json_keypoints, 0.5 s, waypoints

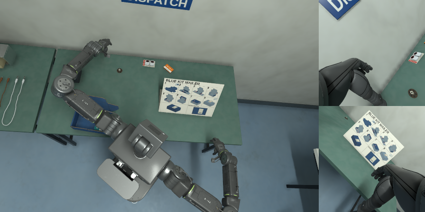R 418 -330 953, 3 2 -100, 74 67 3, 75, tips 13 -5 104, 18 83 105, 3 83 105, -10 84 102, -23 81 90. L 440 606 1111, 16 7 -99, -91 -37 -17, 79, tips 12 7 104, 18 -84 106, 4 -85 105, -11 -86 102, -23 -85 87. Base. Camera -70 -65 2227, 35 14 -93, 62 -78 12
{"right": {"points": [414.7, -333.1, 1073.4, 382.5, -362.2, 951.8, 453.2, -298.8, 955.1], "thumb": [12.6, -4.6, 104.3], "index": [17.9, 83.0, 105.1], "middle": [3.3, 83.0, 105.1], "ring": [-10.4, 83.5, 101.9], "little": [-23.0, 80.5, 89.5]}, "left": {"points": [421.1, 597.7, 1229.4, 394.7, 587.5, 1102.7, 485.5, 624.0, 1119.7], "thumb": [12.2, 7.2, 104.2], "index": [17.9, -84.2, 105.8], "middle": [3.6, -85.3, 105.3], "ring": [-10.6, -86.0, 102.1], "little": [-23.1, -84.9, 87.4]}, "base": [0.0, 0.0, 0.000]}

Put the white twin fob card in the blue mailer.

{"right": {"points": [413.8, -333.7, 1073.5, 381.6, -362.9, 951.9, 452.6, -299.2, 955.2], "index": [17.8, 83.1, 104.9], "middle": [3.4, 82.5, 104.9], "ring": [-10.4, 83.7, 101.9], "little": [-23.7, 83.4, 88.0]}, "left": {"points": [420.2, 597.8, 1230.1, 394.2, 586.9, 1103.4, 484.7, 623.5, 1120.4], "thumb": [12.3, 7.1, 104.3], "index": [18.0, -86.0, 105.8], "middle": [3.6, -85.5, 105.3], "ring": [-10.5, -85.3, 102.1], "little": [-23.1, -84.8, 87.7]}, "base": [80.1, -86.2, -0.200]}
